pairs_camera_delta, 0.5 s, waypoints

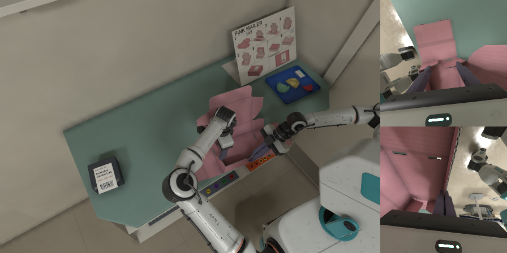R 273 143 1101, -53 63 57, 37 78 -51, 3. L 120 95 1083, 0 50 87, -34 -81 47, 82. Base. Camera 1902, 0 -53 -85

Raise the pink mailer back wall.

R: position x=-1 y=-3 z=+3 rotation rx=+0.2 ry=+1.1 rz=+1.1 grip=-3 | L: position x=+3 y=+18 z=+11 rotation rx=-2.8 ry=+0.7 rz=-0.4 grip=-4 | base forward=+0 left=+0 turn_left=+0.0
